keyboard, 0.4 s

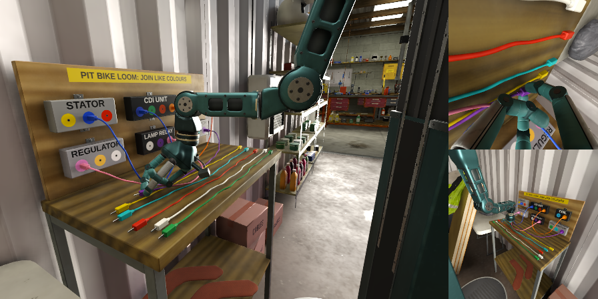R -193 248 517, -63 67 -38, -58 -74 -34, 21, tips 0 29 106, 11 6 151, -12 7 152. Base. Camera 267, 0 27 96, 100 2 0

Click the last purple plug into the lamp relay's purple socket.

> d76 r28 w37 e15 l1 x15
